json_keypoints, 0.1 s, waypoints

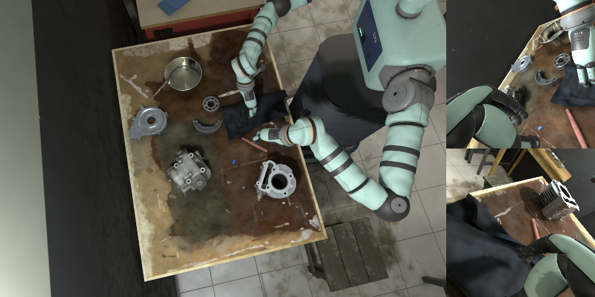R 480 81 52, 3 -15 -99, -18 97 -16, 65, tips 13 1 104, 17 79 105, 4 79 105. L 456 268 182, 1 0 -100, -97 23 -1, 27, tips 13 -20 105, 18 -59 106, 3 -60 105. Base. Camera 633 538 1145, -3 -26 -97, -100 10 1
{"right": {"points": [476.3, 99.2, 170.7, 487.5, 39.8, 58.8, 472.4, 122.1, 45.6], "thumb": [12.7, 1.4, 104.3], "index": [17.3, 78.7, 105.3], "middle": [3.8, 78.6, 105.1]}, "left": {"points": [455.5, 268.1, 301.6, 433.3, 273.2, 181.4, 479.3, 262.5, 181.8], "thumb": [12.9, -19.7, 104.8], "index": [17.6, -59.0, 105.7], "middle": [3.0, -60.0, 105.4]}, "base": [0.0, 0.0, 0.000]}

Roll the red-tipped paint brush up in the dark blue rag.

{"right": {"points": [482.6, 64.4, 167.0, 491.5, 18.4, 48.8, 476.3, 101.2, 45.5], "thumb": [12.7, 0.6, 104.3], "index": [17.3, 77.2, 105.2], "middle": [3.8, 78.4, 105.1]}, "left": {"points": [455.7, 268.4, 300.8, 433.6, 273.5, 180.6, 479.3, 262.9, 180.9], "thumb": [12.2, -20.4, 104.8]}, "base": [0.0, -0.7, 0.000]}
